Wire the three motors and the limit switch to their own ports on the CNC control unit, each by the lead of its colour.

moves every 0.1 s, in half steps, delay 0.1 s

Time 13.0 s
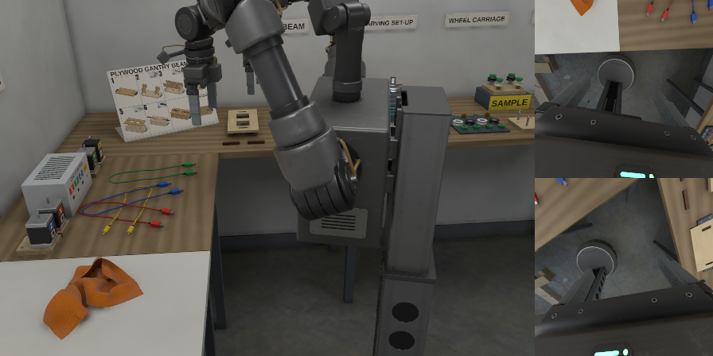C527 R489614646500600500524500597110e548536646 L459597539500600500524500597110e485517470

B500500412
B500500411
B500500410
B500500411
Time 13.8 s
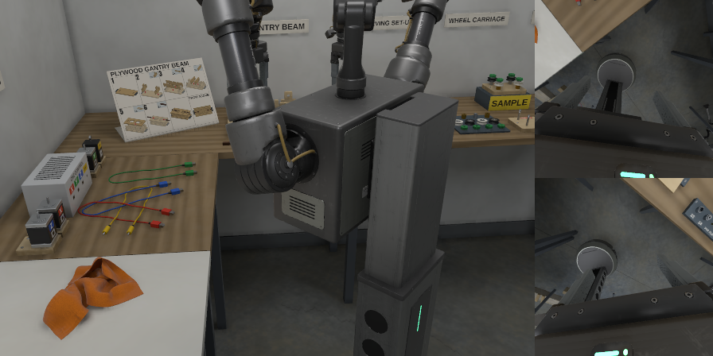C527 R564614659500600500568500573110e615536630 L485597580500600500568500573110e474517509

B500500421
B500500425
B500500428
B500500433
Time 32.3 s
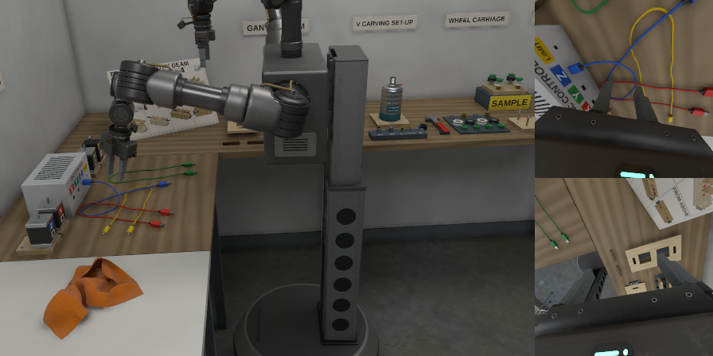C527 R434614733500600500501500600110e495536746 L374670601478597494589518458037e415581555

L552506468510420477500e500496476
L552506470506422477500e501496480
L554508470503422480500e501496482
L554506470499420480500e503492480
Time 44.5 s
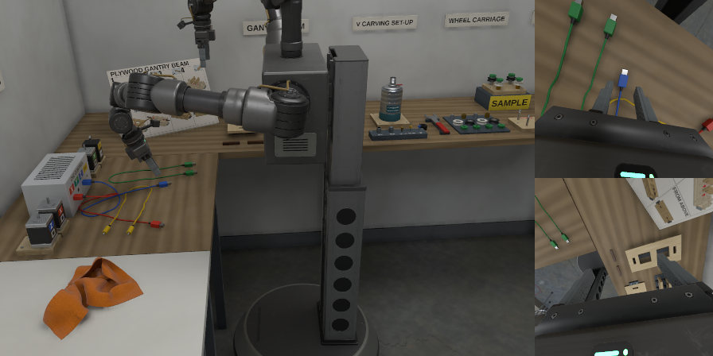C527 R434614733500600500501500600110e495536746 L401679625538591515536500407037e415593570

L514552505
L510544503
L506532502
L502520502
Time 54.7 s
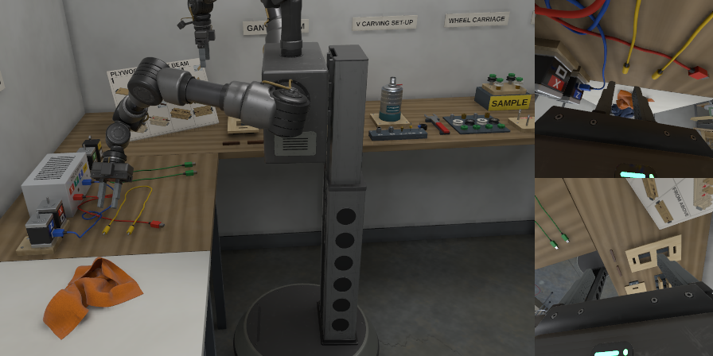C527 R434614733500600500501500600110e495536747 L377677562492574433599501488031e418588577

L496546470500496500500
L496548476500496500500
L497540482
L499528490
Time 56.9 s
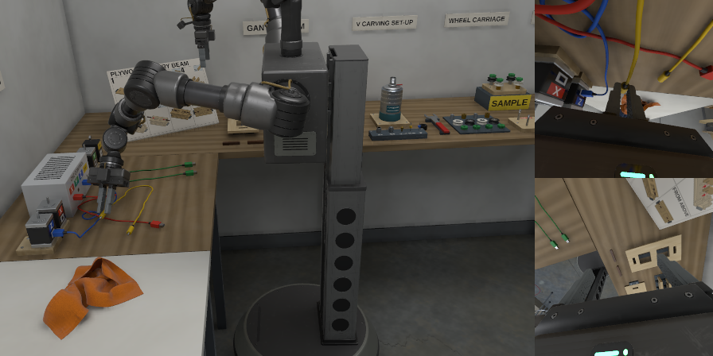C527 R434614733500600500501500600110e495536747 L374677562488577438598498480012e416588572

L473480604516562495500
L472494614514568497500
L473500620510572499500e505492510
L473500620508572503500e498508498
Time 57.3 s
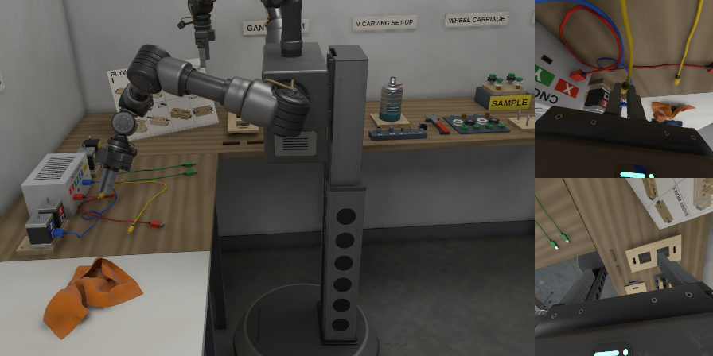C527 R434614733500600500501500600110e495536747 L369673583467584456579499439012e419578575

L472502618505572508500e492526497
L472502614499570514500e492534499
L472500612495568518500e492538507
L474502606493562521500e495540512
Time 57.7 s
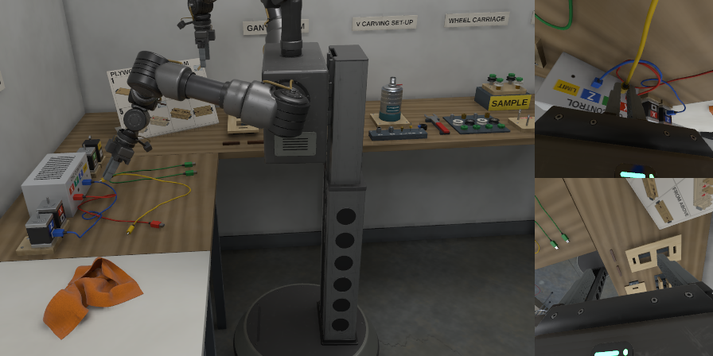C527 R434614733500600500501500600110e495536747 L363673608445581479539503408012e418582575

L470508584493548519500e495544510
L462518561493536515500e494552502
L454526531495522510500e492558497
L453530511e494558494
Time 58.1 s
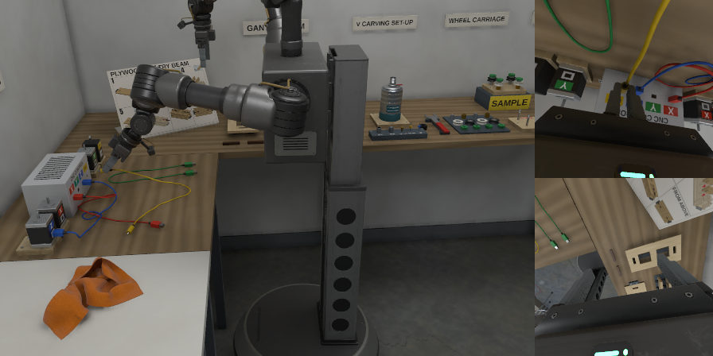C527 R434614733500600500501500600110e495536747 L356675624432573495508500400012e417591578

L464524499500502502500
L478516496
L492508497
hold
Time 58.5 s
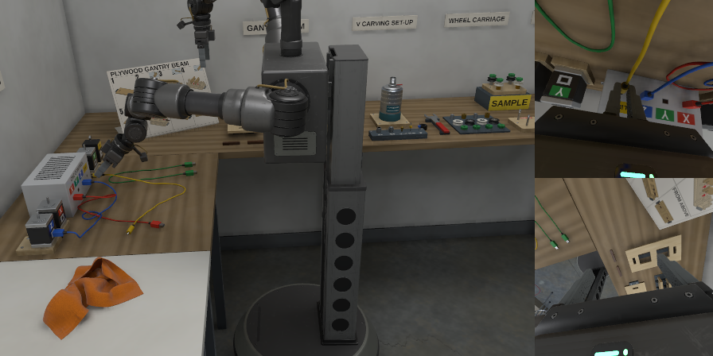C527 R434614733500600500501500600110e495536747 L350679625431572496506500400012e417599577

hold
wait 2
L494500500500500498500
L488498499500502496500
L484498499
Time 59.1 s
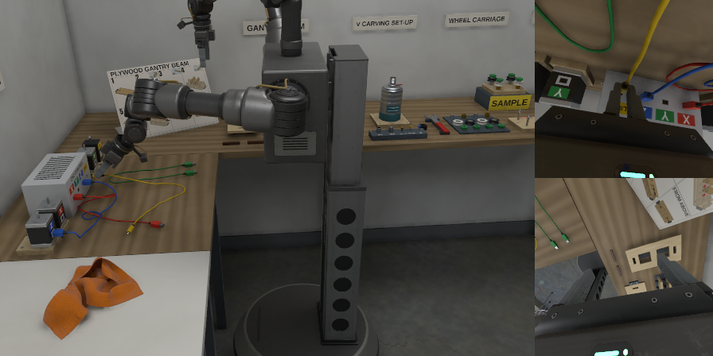C527 R434614733500600500501500600110e495536747 L349680625431573496506500400012e417599577

L482498497
L484502499
L482500499
L476500498500500504500
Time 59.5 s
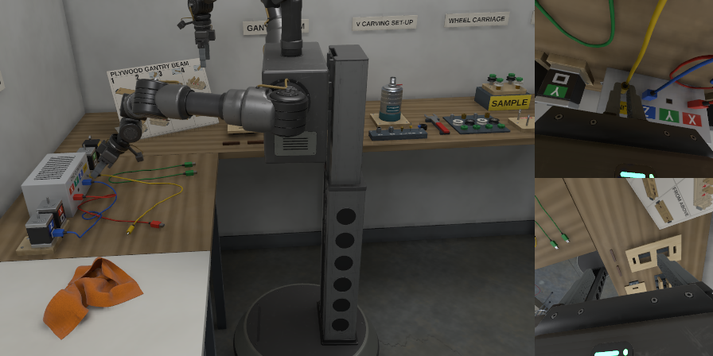C527 R434614733500600500501500600110e495536747 L346679625433574496505500400012e417600578

L470502498
L470502498500500506500
L472502498500500506500
L468502498e498518498
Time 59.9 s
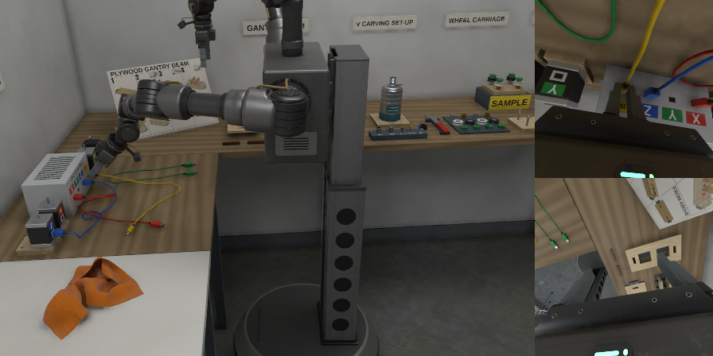C527 R435614732500600500501500600110e495536747 L344679624432573496505499400012e417601579

Le498518494
L478502498502500506500
L488502499502500504500
L496502500502500502500
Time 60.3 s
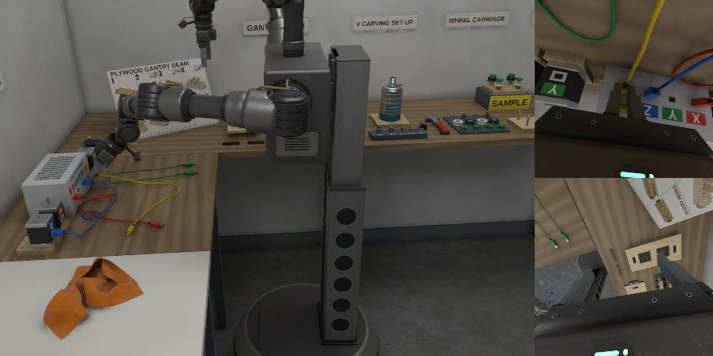C527 R435614732500600500501500600110e495536747 L344679624432573496505499400012e417603578

L502502500502500500500
L504502500
R498500498 L504502498
hold
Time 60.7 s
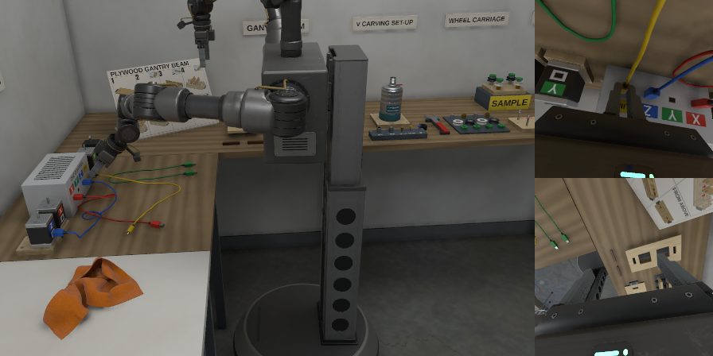C527 R434614733500600500501500600110e495536746 L344679624432573497505500400012e416602577

hold
L500500500500500500500
hold
hold
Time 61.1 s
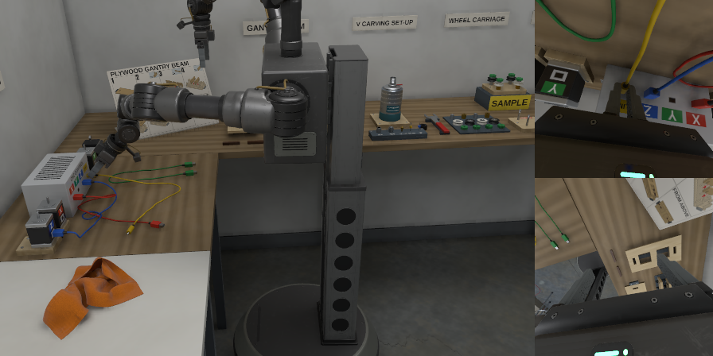C527 R434614733500600500501500600110e495536746 L344679624432573497505500400012e416602576

hold
L502500498500500500519
hold
hold
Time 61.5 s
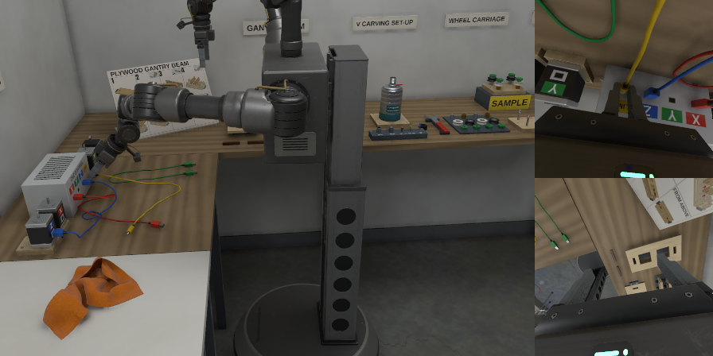C527 R434614733500600500501500600110e495536746 L344679624432573497505500400021e416602576

L500498500
hold
L510486501500500498500
L524470502
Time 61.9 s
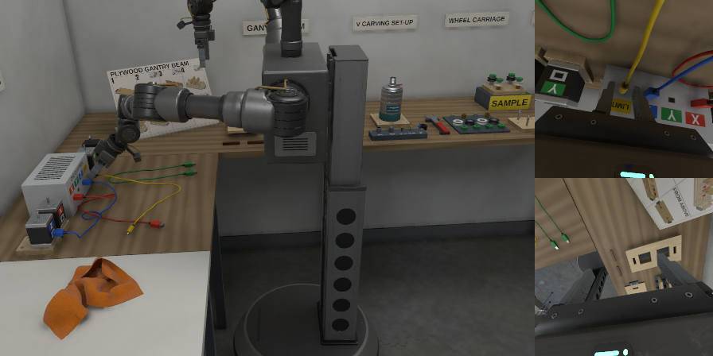C527 R434614732500600500501500600110e495536746 L345679624432573497505500400031e416602576

L551452506501498492500
L577444512503498482506
L602460523505496464500
L619490532508496447500e507462516
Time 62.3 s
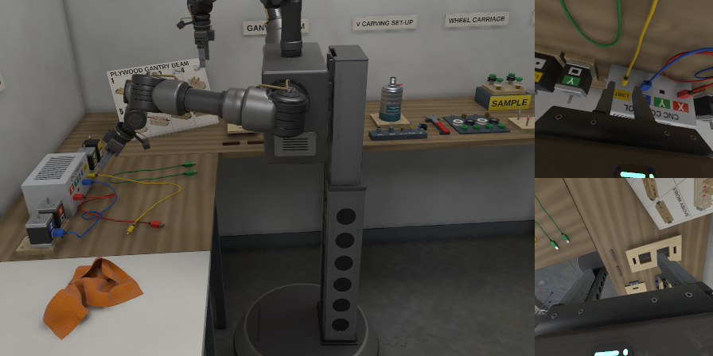C527 R434614732500600500501500600110e495536746 L357669626439579498506502400034e416594574

L625510539510494439500e512466523
R500500500 L629514539509492435500e512472529
L629514539507492433500e514476531
L629514539507494433500e512488529
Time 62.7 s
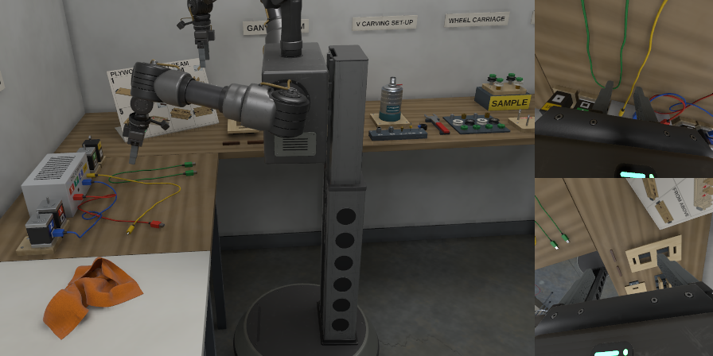C527 R434614733500600500501500600110e495536746 L382671634476597502512505401037e418588577

L627514539507494435500e510504529
L623514537505492437500e508516527
L611512534504494442500e506528528
L590510528503496452500e504526522
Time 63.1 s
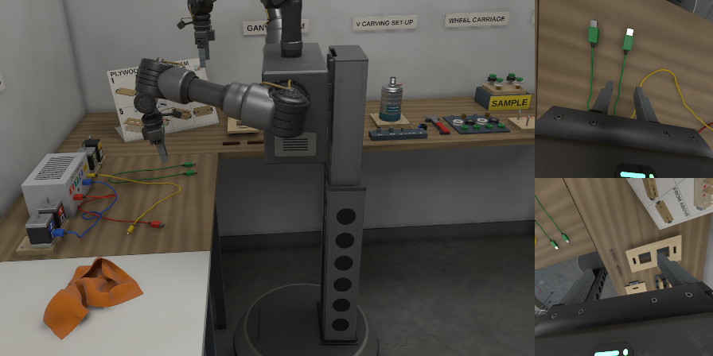C527 R434614732500600500501500600110e495536746 L407674642519598506518502402037e420587583

L564506519504496468500e503520512
L537504511501498482500e500504506
L518502505501500490500
hold
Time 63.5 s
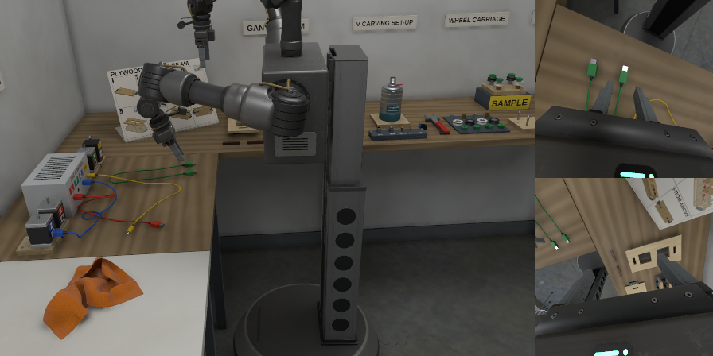C527 R434614732500600500501500600110e495536746 L419675645539592508520500402037e421591586

L502500500
hold
hold
L506514502
L512530503
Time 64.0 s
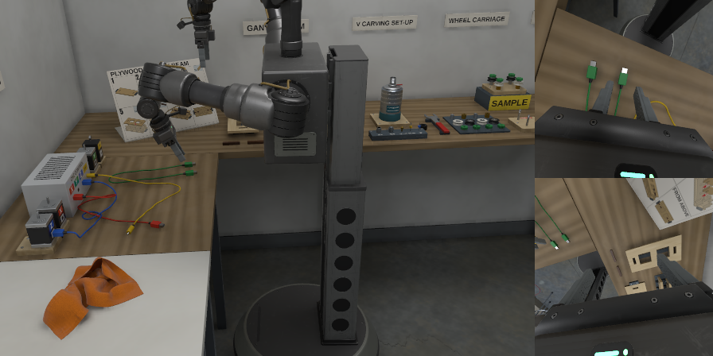C527 R434614732500600500501500600110e495536746 L419675646540591508520500402037e421591587

R500500500 L516546503
L516554503
L514552503
L510544503
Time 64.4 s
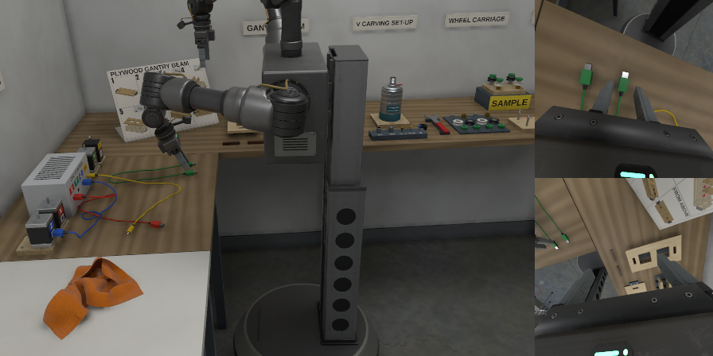C527 R434614733500600500501500600110e495536746 L422685646540591508520500402037e420597587

L506530502
L504518500
hold
L500504500
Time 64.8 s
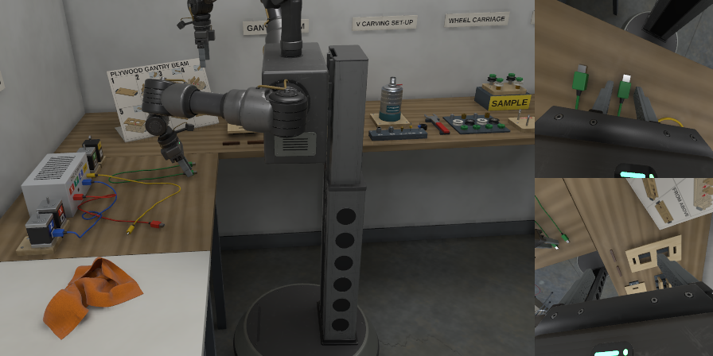C527 R434614733500600500501500600110e495536746 L424690647540591508520500402037e421602588

hold
L500500500500500500463
hold
hold
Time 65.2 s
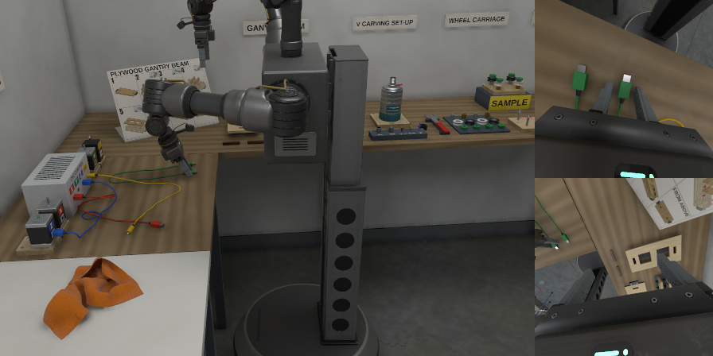C527 R434614733500600500501500600110e495536746 L424691647540591508520500402037e421602588

hold
hold
hold
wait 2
L496480496498494500500
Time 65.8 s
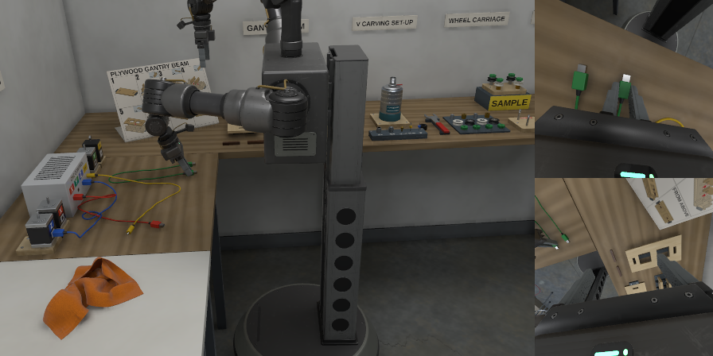C527 R434614733500600500501500600110e495536746 L424691647540591508520500402018e421602588

L487458491494486502500
L475434482488472507500
L466426474483458509500
L456440467477444512500e494450472
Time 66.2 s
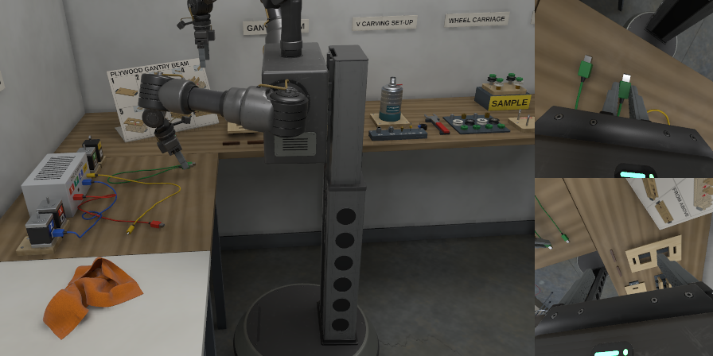C527 R434614733500600500501500600110e495536746 L420681644536593508534495406018e419597585

L449466464475436514500e496458476
L445486460477428516500e494470470
L441496458479422516500e492482467
L441500456481420517500e492490467
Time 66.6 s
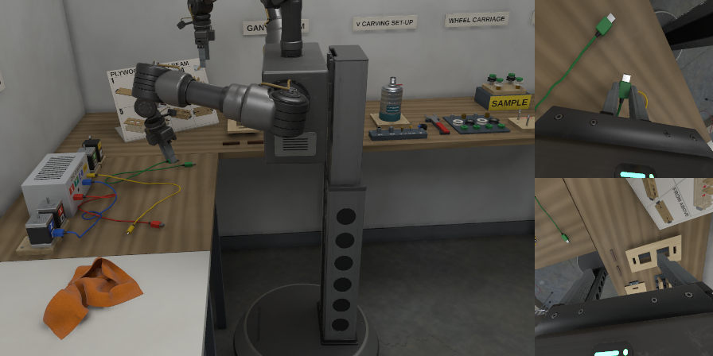C527 R434614733500600500501500600110e495536746 L409674637522597506574487434018e418589579

L441500454483420519500e494486470
L443498456487420519500e494488470
L443498458491420519500e494494470
L443500458493420519500e494498468
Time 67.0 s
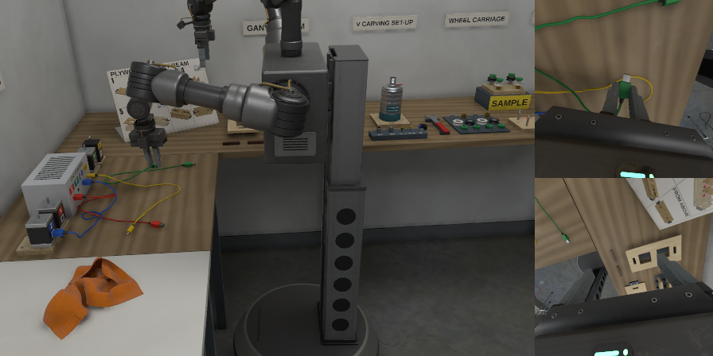C527 R434614732500600500501500600110e495536746 L397674628507600504599494487018e417586572

L441500456497420520500e496490470
L441500456499420520500
L441498456503418520500
L443498458508420522500
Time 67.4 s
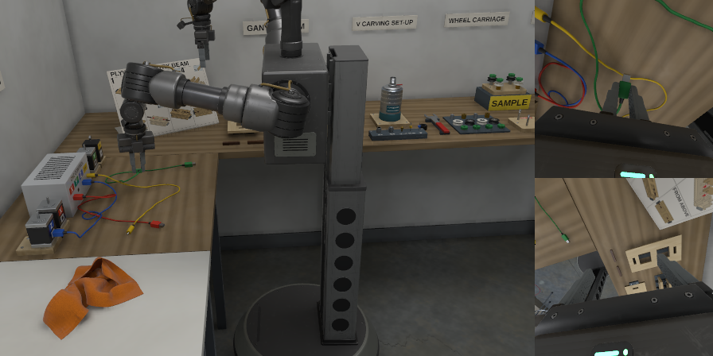C527 R434614732500600500501500600110e495536746 L385674619491600502590507542018e415585566

L443500456510420523500
L443500456514422521500
L443498456518422521500
L443500458520424523500
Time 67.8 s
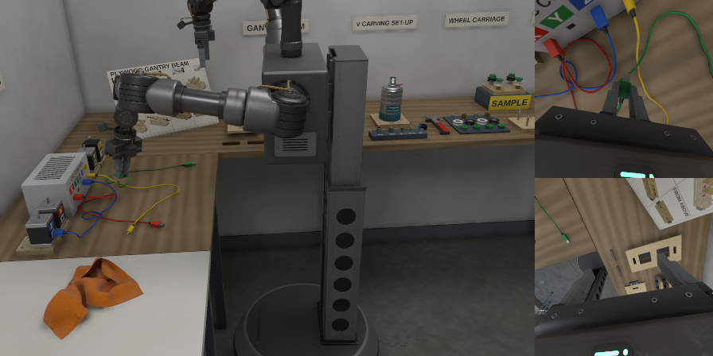C527 R434614733500600500501500600110e495536746 L373674610475597500551513585018e414589558

L445502460520428523500
L445504466519440519500
L446510472515454515500
L445522482511472509500
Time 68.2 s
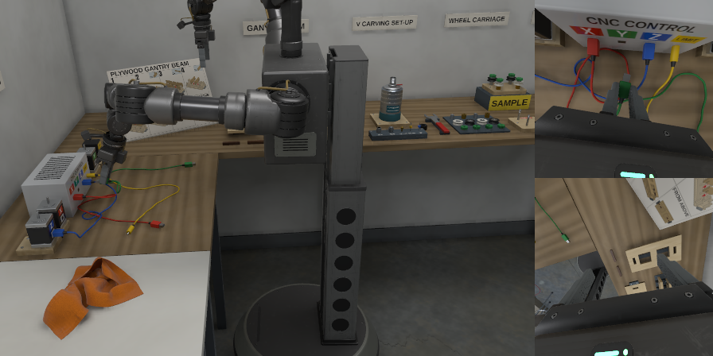C527 R434614732500600500501500600110e495536746 L361675602462593498505504600018e413594551

L445528490506486506500
L460522495
L478514498500498502500
L490506501
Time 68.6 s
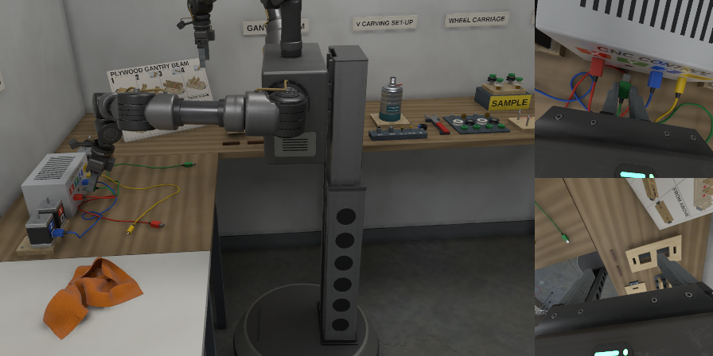C527 R434614733500600500501500600110e495536746 L352680600459591498495500600018e413599553

L496502500
hold
hold
L494500500
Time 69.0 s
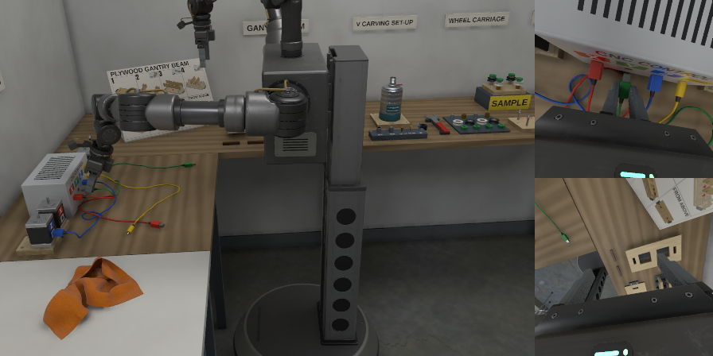C527 R434614732500600500501500600110e495536746 L351680600459591498494500600018e413600554

L488500499500498498500
L484500499
L482500499
L482500499
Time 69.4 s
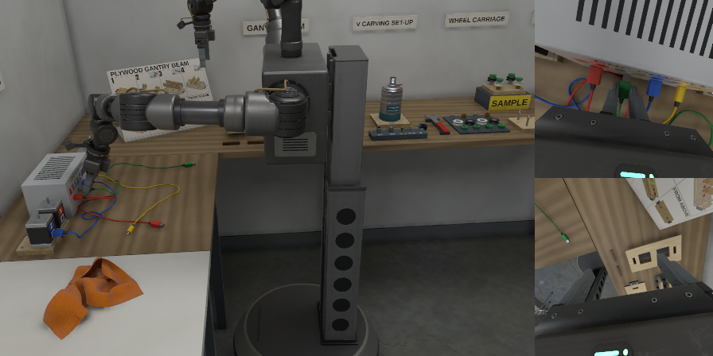C527 R434614732500600500501500600110e495536746 L348680600460592497493500600018e413600556

L480500497
L476502498500500504500
L472502498500500506500
L466502496501500508500
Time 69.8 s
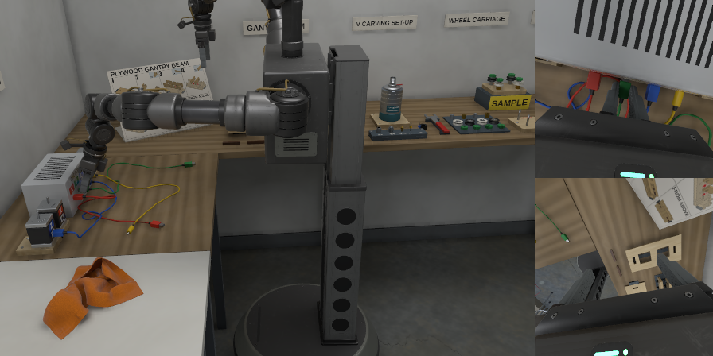C527 R434614732500600500501500600110e495536746 L346680600460592497494500600018e413601558

L462502497501498510500
L466502496
hold
Re500498500 L476502498501498508500e500492500
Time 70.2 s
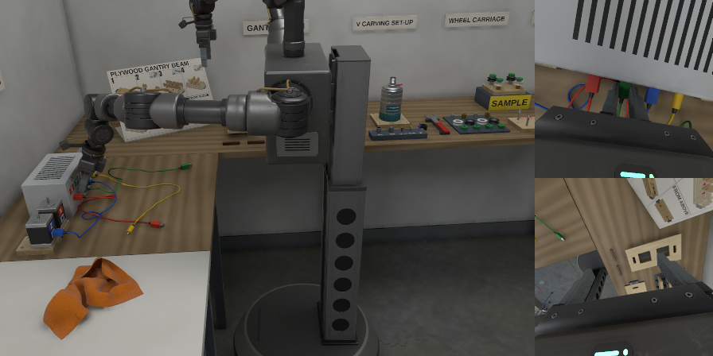C527 R435614732499600500501500600110e495536746 L345680599460592497494500600018e413602560

L486502497500498506500
L494502498500500504500
L502500500500500502500
L504500500
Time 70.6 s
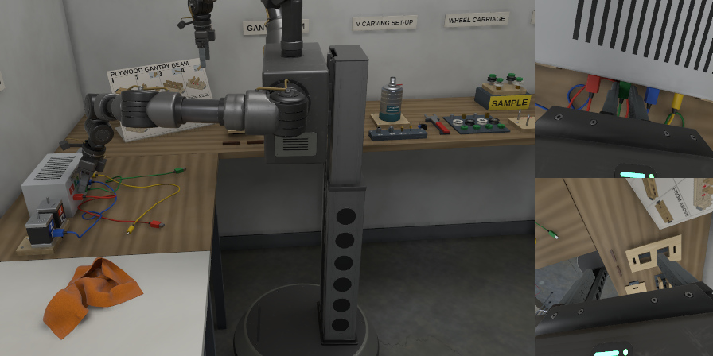C527 R434614733500600500501500600110e495536746 L345680599460591497494500600018e413600559

hold
hold
R502496500500500500460 L502500500500500498519
R502496500500500500460 L504498500
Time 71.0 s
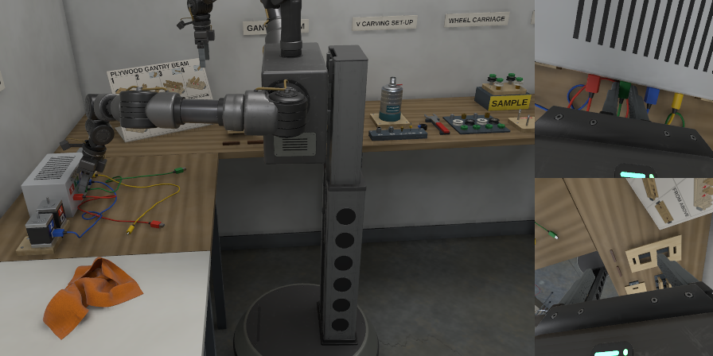C527 R434614733500600500501500600110e495536746 L345680599459591497494500600018e413600558

R502496500500500500460 L512484501
R502498500500500500460 L524464496
R502500500500500500460 L541442481500502500500
R502500500500500500466 L555432456498504498500
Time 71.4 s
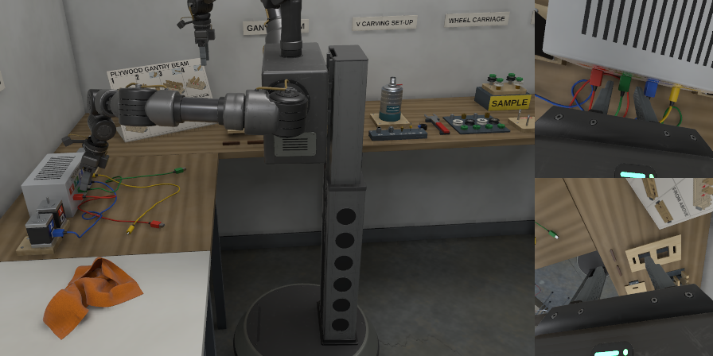C527 R434614733500600500501500600070e496536746 L349675599460592497494500600037e413597556

L554446420498508496500
L548468390496510494500e515468379
L543484375495512492500e523478374
L541484373495514492500e532464383
